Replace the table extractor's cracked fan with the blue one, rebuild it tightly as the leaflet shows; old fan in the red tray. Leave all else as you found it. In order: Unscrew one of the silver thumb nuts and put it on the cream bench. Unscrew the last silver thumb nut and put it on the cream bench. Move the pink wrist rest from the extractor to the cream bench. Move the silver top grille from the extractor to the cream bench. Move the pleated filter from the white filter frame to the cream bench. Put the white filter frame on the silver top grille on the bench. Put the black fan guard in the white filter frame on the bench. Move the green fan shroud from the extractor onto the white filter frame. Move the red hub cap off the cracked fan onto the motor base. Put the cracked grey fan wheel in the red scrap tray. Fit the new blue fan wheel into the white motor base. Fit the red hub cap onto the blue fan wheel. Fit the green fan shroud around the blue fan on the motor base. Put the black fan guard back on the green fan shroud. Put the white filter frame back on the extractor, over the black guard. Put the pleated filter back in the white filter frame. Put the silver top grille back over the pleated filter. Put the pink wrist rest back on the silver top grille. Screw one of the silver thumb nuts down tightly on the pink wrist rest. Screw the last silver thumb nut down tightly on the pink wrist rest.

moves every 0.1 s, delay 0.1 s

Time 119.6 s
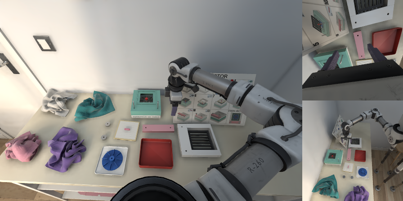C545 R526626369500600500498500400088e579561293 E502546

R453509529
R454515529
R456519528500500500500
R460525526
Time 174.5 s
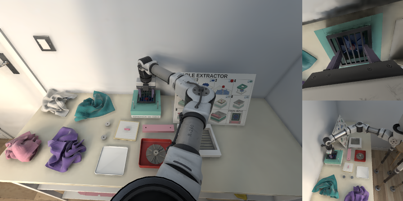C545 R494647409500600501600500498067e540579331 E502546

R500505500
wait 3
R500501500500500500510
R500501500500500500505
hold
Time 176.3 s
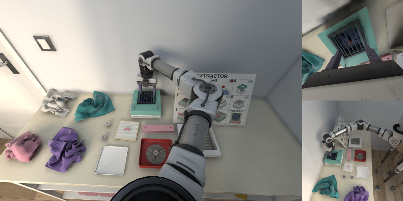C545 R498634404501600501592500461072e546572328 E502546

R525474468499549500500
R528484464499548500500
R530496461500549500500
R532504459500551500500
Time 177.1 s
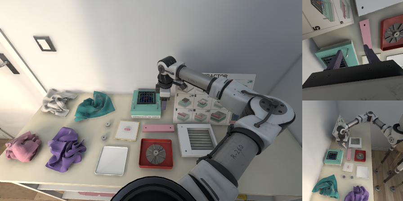C545 R521632373501600501474501403066e575566301 E502546

R530522461500552500500
R530522461500552500500
R529524462499553500500
R528524463500552500500
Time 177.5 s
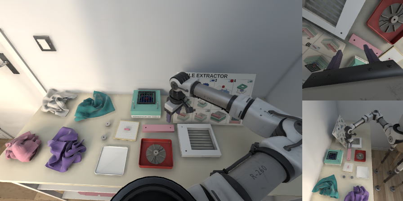C545 R532640359501600501421502438066e582567288 E502546

R527525463500548500500
R527526465500542500500
R520524473500526500500
R513519483500511500500
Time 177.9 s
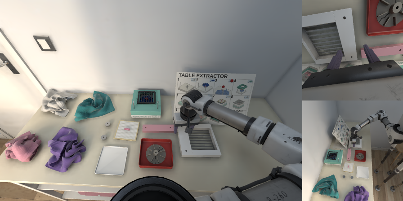C545 R544652343501600501400501500066e589571269 E502546

R506510492e502507491
R503504497e501505496
hold
hold
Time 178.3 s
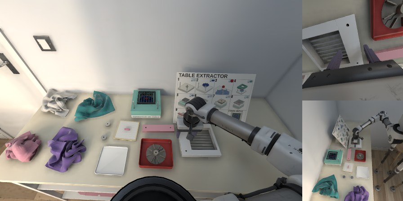C545 R546655341501600501400501502066e590573266 E502546

R500504501
R500510502
R500518501
R500522501
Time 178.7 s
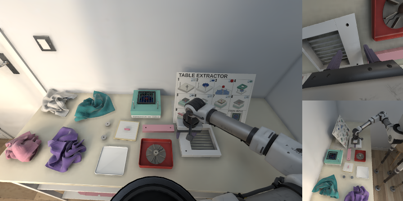C545 R546657342502600501400502502066e590574267 E502546

R500516500500500501500
hold
hold
R500500500500500500474
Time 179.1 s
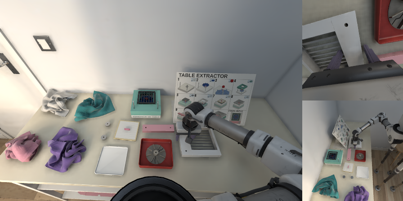C545 R546663342501600501400501502066e590577268 E502546

hold
hold
hold
hold
hold
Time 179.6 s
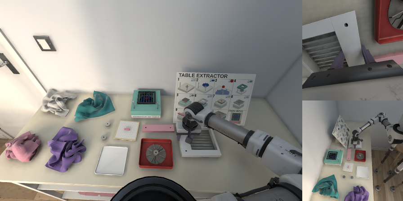C545 R546663342501600500400501502050e590577268 E502546

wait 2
R500494500
R500486500
R501469500
R501455500
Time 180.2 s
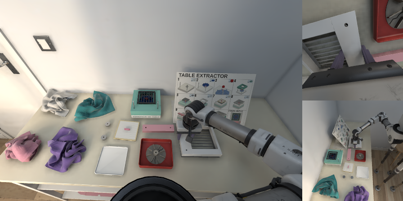C545 R546659342501600500400501502050e590576267 E502546

R501447500500499499500
R499447499499497499500
R491452499499490500500
R481458499500482500500e497482503
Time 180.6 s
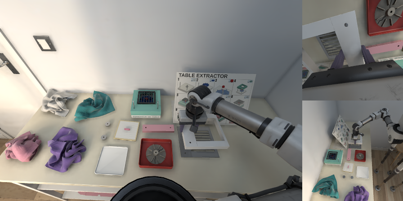C545 R546638342501600500400501499050e589565265 E502546

R469462500500477500500e495486513
R461463501500475500500
R456464504499473500500
R455466507500472500500
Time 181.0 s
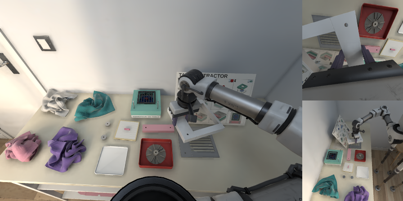C545 R532622342501600501406501467050e587557269 E502546

R454469513500471500500
R454473519500470500500
R455480527500469500500
R457488534500469500500
